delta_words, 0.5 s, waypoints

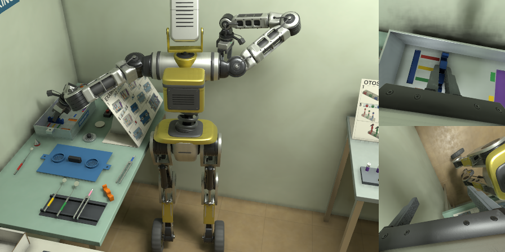R 164 972 1791, 0 100 0, -39 0 -92, 110. L -711 1248 1713, -54 84 2, 23 12 97, 13. Base. Camera 2105, -1 61 79, 100 1 0

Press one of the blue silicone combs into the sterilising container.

R right 0 L right 3 down 4 away 2 tipright 2 close 13 B500500500
